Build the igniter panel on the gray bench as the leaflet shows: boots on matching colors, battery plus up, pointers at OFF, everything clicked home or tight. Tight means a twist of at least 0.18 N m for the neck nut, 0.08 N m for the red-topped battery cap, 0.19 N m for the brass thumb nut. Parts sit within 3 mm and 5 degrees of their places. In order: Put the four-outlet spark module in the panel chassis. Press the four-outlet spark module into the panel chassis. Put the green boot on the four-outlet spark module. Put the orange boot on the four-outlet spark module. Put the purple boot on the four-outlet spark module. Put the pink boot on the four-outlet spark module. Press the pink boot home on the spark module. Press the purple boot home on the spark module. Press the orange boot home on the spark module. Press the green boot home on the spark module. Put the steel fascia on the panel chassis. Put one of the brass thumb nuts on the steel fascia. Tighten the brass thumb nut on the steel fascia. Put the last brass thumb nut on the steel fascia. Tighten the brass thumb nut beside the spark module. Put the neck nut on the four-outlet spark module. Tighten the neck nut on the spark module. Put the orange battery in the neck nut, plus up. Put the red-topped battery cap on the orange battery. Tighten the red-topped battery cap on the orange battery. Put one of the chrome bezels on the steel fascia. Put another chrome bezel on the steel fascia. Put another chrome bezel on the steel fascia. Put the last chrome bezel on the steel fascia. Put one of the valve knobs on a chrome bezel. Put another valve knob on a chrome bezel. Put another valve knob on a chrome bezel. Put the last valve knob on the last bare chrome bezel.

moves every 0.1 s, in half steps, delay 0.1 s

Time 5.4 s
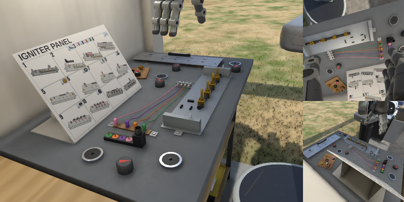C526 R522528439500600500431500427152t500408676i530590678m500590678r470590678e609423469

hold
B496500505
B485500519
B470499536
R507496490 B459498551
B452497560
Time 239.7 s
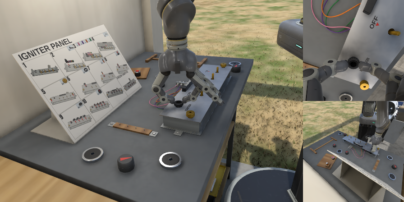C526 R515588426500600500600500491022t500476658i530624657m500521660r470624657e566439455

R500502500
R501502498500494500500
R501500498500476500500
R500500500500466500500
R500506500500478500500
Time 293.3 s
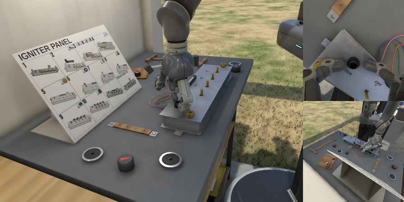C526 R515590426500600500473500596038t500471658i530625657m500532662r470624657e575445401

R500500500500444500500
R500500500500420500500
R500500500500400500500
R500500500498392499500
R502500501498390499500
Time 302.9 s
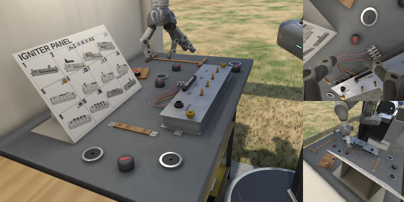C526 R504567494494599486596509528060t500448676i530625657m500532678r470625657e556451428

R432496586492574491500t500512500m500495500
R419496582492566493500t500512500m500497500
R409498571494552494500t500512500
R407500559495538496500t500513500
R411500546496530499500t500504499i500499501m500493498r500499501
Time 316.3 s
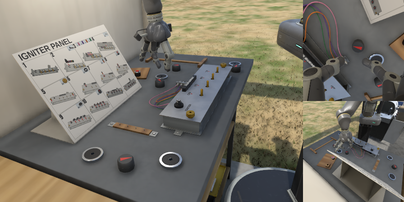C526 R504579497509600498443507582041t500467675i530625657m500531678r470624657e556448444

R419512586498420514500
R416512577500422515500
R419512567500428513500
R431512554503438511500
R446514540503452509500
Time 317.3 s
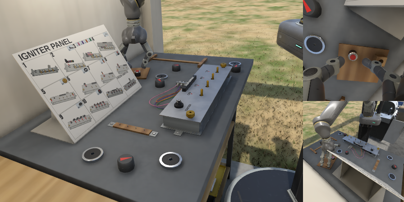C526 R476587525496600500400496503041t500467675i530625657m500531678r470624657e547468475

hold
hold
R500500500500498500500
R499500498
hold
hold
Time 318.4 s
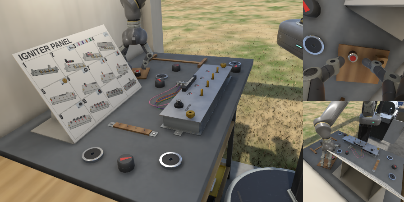C526 R476589525496600500400496503041t500467675i530625657m500531678r470624657e547469475

R500526500
R500516500
R502506501
hold
hold
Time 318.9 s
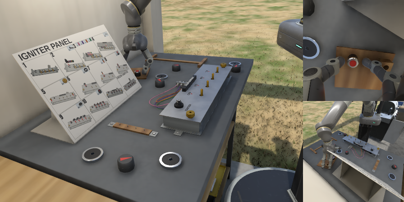C526 R476595525496600500400496503041t500467675i530625657m500531678r470624657e546472476

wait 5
Rt500507500m500492500
Rt500511500m500488500
Rt500508500m500493500
Rt500504499i500499501m500494498r500499501
Rt500508497i500495504m500487495r500494505
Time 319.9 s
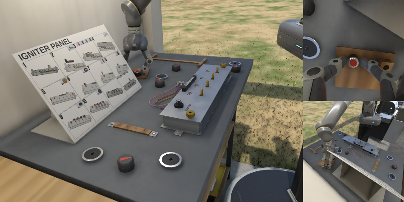C526 R476595525496600500400496503025t500474676i530625657m500523678r470624657e546472476

Rt500513496i500493506m500479492r500493506
Rt500513496i500493506r500492506
Rt500513496i500492506r500492506
Ri500492506m500481493r500492506
R499498502i500492506r500492505
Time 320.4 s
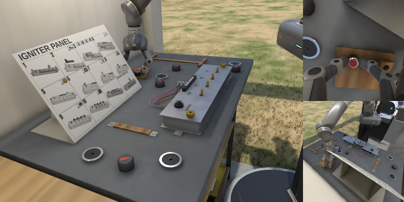C526 R476595525496600500400496503021t500476675i530617664m500521677r470615664e546472476

R499494502i500492505r500492505
R500488500i500492505r500492505
R502476499r500492505
R507458498500496500500i500494503r500492505
R520450498500492500500
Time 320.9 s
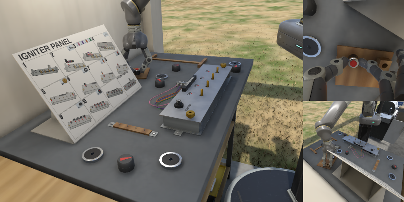C526 R476592525496600500400496503021t500476675i530605672m500521677r470604672e547470476

R539452495500484500500i500495502r500497501e529446488
R563460492500476500500i500495502r500499500
R585470488501466498500i500495502
R591476482501458496500i500496502r500498501
R584480471501452496500
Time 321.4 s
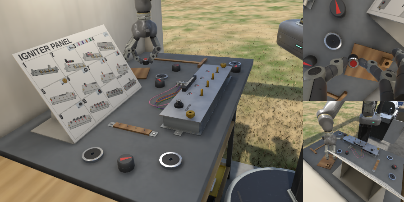C526 R490580523495600500401495484021t500476675i530597675m500521677r470598675e556454474

R572482455503446497500
R560486441503436497500
R547490422501426496500
R533494407501418496500
R521498398501412496500
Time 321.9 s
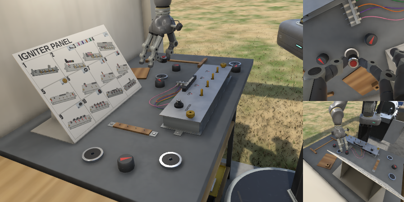C526 R509576509497600501426498432021t500476675i530595676m500521677r470596676e571438471

R513498389502410494500
R509500388500410494500
R505500387499410496500
R507500389499410498500
R507500389499410498500e504492472
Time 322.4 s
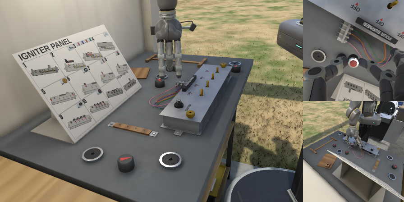C526 R512576479500600501505501400021t500476675i530595676m500521677r470596676e577433464

R507500387499410498500
R508500385497410495500
R507500389497412497500
R506500393497412497500
R506500399497420497500
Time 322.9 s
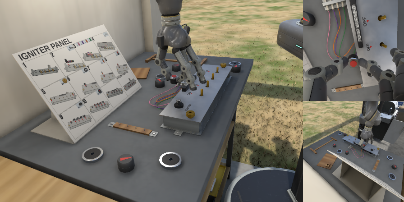C526 R514575448502600501580499440021t500476675i530595676m500521677r470596676e577432457

R505500414497432497500
R503502434496448499500
R503504457496464499500
R501506475498480499500
R501506490
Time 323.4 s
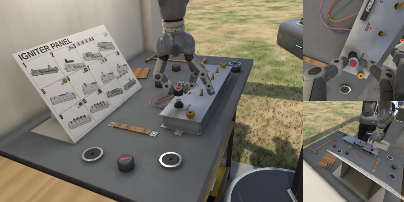C526 R515576427504600500600496496021t500476675i530595676m500521677r470596676e573434454

hold
R500500500498500499500
hold
hold
hold
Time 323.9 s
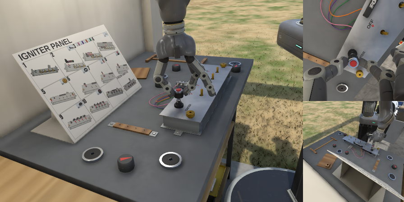C526 R515577425504600500600496499021t500476675i530595676m500521677r470596676e572434454

R501502502499500502500
R499506502499500504500
R499508502
R499510502
R499512502
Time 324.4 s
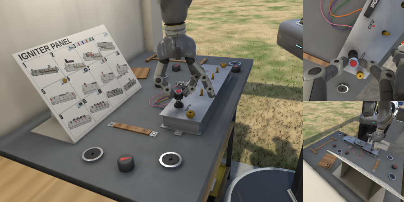C526 R515578426503600499600497499021t500476675i530595676m500521677r470596676e572434454

R500510500
R501510498
R500510500
R500508500
R500504500
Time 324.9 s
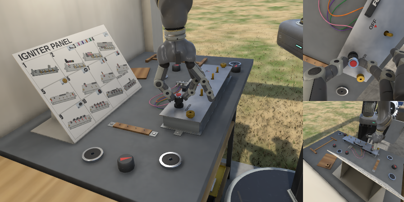C526 R515581426503600499600497499021t500476675i530595676m500521677r470596676e570436454

R500502500
hold
hold
R500500500500512500500
R500502500500526500500
R502502501500546500500
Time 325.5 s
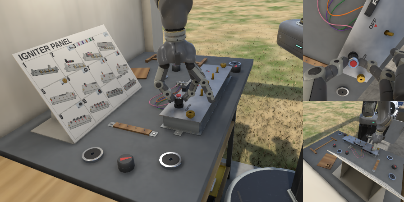C526 R515582425503600499600497495021t500476675i530595676m500521677r470596676e570436454

R502500501500566500500
R500502500502588501500e508492467
R502502501502606501500
R502500501500612500500
R502502501500612500500
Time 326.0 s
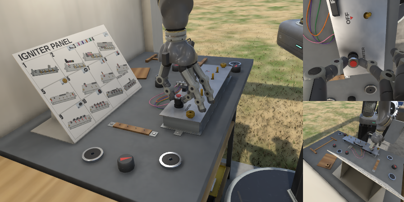C526 R515582425501600498572498431021t500476675i530595676m500521677r470596676e571434447

R500502500500612500500
R500500500500614500500e510496455
R500502500500614500500
R501502498500612500500
R501500498500612500500t500513495m500482494r500499500
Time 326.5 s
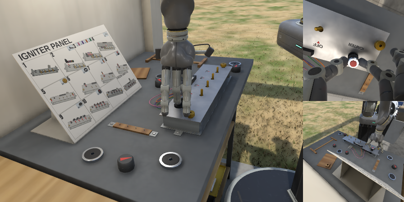C526 R515582425499600498471497404021t500476675i530595676m500521677r470596676e574433436

R501502498500612500500
R500502500500612500500
R500500500501612498500
R500502500501610498500
R498502499502610501500e509512442
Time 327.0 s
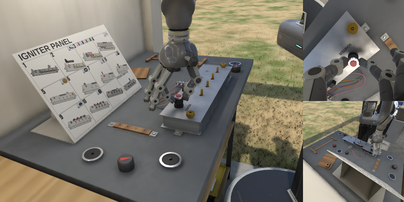C526 R515582425498600500402498482021t500476675i530595676m500521677r470595676e576434425

R500500500502612501500
R498502499500614500500
R498502499500612500500
R500500500500612500500
R500502500500612500500
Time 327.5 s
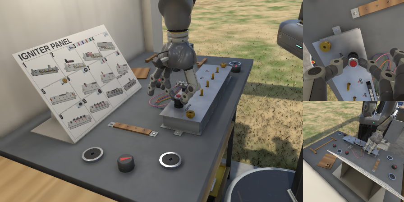C526 R515582426499600502438498579021t500476675i530595676m500521677r470595676e578438410

R500502500500608500500
R499500502500592500500e505528449
R500500500500572500500
R500500500500540500500
hold
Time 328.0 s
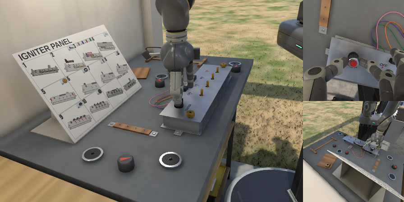C526 R515582425501600502527498596021t500476675i530595676m500521677r470595676e580444397

hold
Rt500510496m500486495
R499500502500496500500t500503499m500495499
R499500502500492500500t500499500m500501500
R500498500498486501500t500498500m500502500
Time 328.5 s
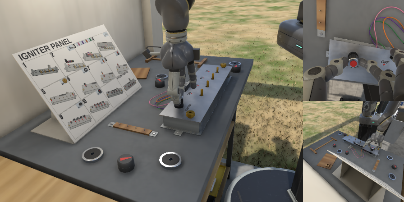C526 R515582426501600502531498595022t500476675i530595676m500521677r470595676e580445396

R500498500498466501500t500497500m500503500
R500500500498444499500t500496500m500503500
R500500500498420499500
R500498500498402499500t500498500i500505497m500503500r500505497
R502498501500394500500i500517491m500503500r500516491
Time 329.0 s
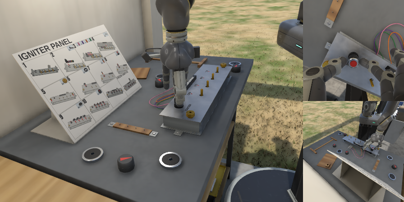C526 R515582425500600501488499599030t500471675i530595676m500525678r470595676e579441403

R502498501500392500500i500520489r500517491
R500498500498392499500t500499500i500519488r500516490
R500498500498394499500i500512491r500514490
R500498500498394499500t500499501r500512491
R500498500501394498500i500509492r500509493
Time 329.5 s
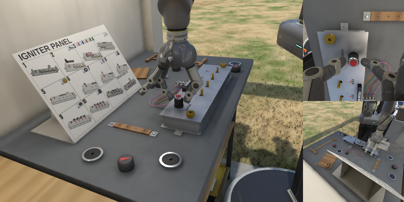C526 R515582425500600500408500540034t500470675i530617664m500528678r470615664e577435418

R499500502500394500500
R500500500498394499500i500505496e494496534
R500500500500394500500i500504496r500501499
R500500500500394500500
R499500502500394500500i500502498
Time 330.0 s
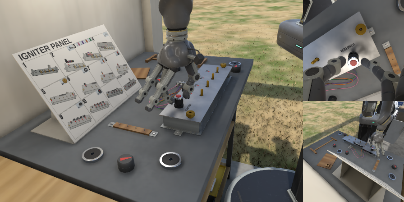C526 R515581425500600500419500441035t500469676i530623659m500528678r470624658e575434428

R499500502500394500500
R502500501501394498500
R500500500500394500500
R500500500500394500500
R500500500500394500500
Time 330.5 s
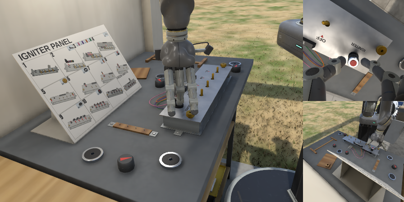C526 R515581425500600500510500401035t500469676i530625656m500528678r470625657e573433439

R500500500500394500500
R500500500500394500500e493504529
R500500500500392500500
R500500500500396500500
R499500502500412500500
